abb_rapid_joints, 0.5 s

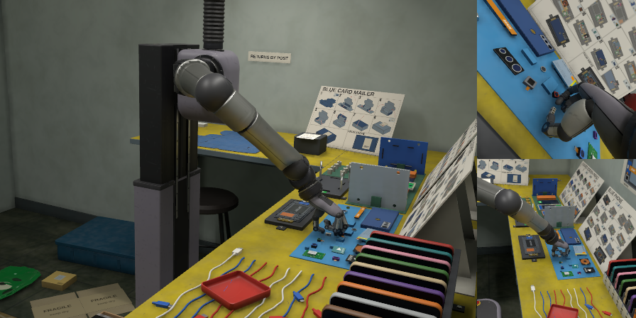R joints 93 53 47 103 29 34 -92, 510 -190 5, 0 0 -100, 100 9 0, 12, tips 15 22 91, 14 57 92, 5 37 62, -8 34 55. Torso joints 809. Base. Camera 831 -1435 515, -42 88 -24, 90 44 4
MoveAbsJ [93.1,52.6,46.7,102.9,29.5,34.3,-92.3], vmax, fine, tool0;
g_MoveTo 12.4;
Set_thumb [14.5,21.9,90.9];
Set_index [14.1,57.1,92.1];
Set_middle [5.1,36.7,62.2];
Set_ring [-8.2,33.8,55.2];
Set_torso [809.4];
Set_base [0.0,0.0,0.0];

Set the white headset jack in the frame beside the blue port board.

MoveAbsJ [93.1,52.7,46.7,103.0,29.4,34.3,-92.3], vmax, fine, tool0;
g_MoveTo 3.0;
Set_thumb [14.5,26.9,90.9];
Set_index [14.9,47.3,92.2];
Set_middle [5.1,36.7,62.3];
Set_ring [-8.2,33.8,55.3];
